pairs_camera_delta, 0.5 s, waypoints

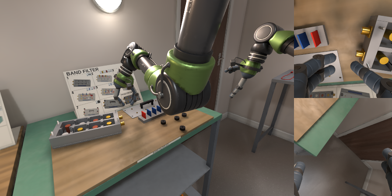R 415 -78 697, -15 44 88, 16 -87 46, 126, tips 0 -75 146, 12 74 147, -12 74 147. L -98 21 694, 7 87 49, -93 23 -28, 25, tips 0 22 146, 12 -20 147, -12 -20 147. Base. Camera 404, -6 -92 -38

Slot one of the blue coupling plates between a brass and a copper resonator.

R: position x=+0 y=+0 z=+0 index index_x=+0 index_y=+0 index_z=+0 middle middle_x=+0 middle_y=+0 middle_z=+0 | L: position x=+104 y=-3 z=+29 rotation rx=+1.0 ry=-12.5 rz=-4.7 grip=-1 thumb thumb_x=+0 thumb_y=+0 thumb_z=+0 index index_x=+0 index_y=+0 index_z=+0 middle middle_x=+0 middle_y=+0 middle_z=+0
